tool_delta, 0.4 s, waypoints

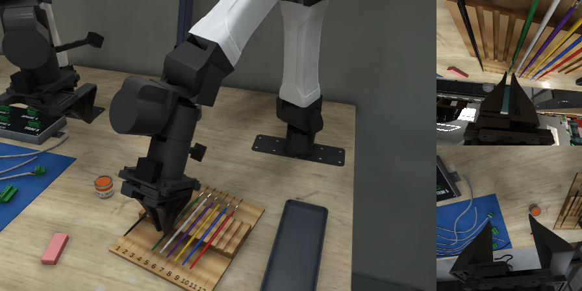R -269 349 612, 0 100 0, 95 0 -31, 75. L -81 443 423, -25 86 -44, 87 1 -49, 11. Camera 481, 0 56 83, 100 -1 0

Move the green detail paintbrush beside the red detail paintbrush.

R500500500500500500500 L508500511500500500500
